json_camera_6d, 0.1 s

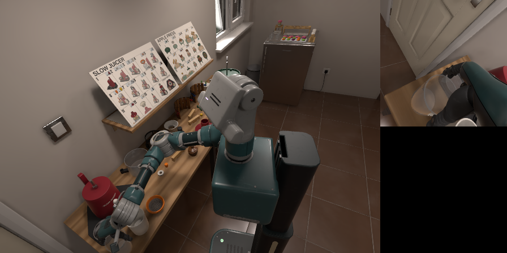R -299 456 772, 12 76 64, -99 9 7, 96, tips 15 -11 123, 24 104 125, 7 105 126, -10 40 66, -21 39 59. Base. Camera 1661, -12 -77 -63
{"arm": {"position": [-0.299, 0.456, 0.772], "rotation": [0.001, 0.645, -0.764, -0.993, 0.089, 0.074], "gripper": 0.096, "thumb": [0.015, -0.011, 0.123], "index": [0.024, 0.104, 0.125], "middle": [0.007, 0.105, 0.126], "ring": [-0.010, 0.040, 0.066], "little": [-0.021, 0.039, 0.059]}, "base": [0.000, 0.000, 0.000]}

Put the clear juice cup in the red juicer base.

{"arm": {"position": [-0.299, 0.456, 0.772], "rotation": [0.001, 0.645, -0.764, -0.993, 0.089, 0.074], "gripper": 0.096, "thumb": [0.015, -0.007, 0.124], "index": [0.024, 0.101, 0.125], "middle": [0.007, 0.103, 0.126], "ring": [-0.010, 0.040, 0.066], "little": [-0.021, 0.040, 0.059]}, "base": [0.000, 0.000, 0.000]}
